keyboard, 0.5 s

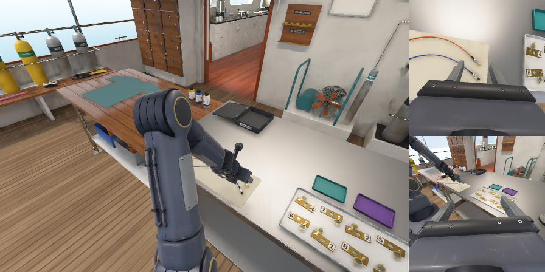R 399 416 -92, -8 19 98, 100 -2 9, 110. L 164 630 520, 48 80 37, 76 -16 -63, 59. Base. Head 56 38. Camera 700, 0 62 79, 100 0 0

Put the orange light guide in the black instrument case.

L> d12 f14 w11 k2 q19 j5 x21
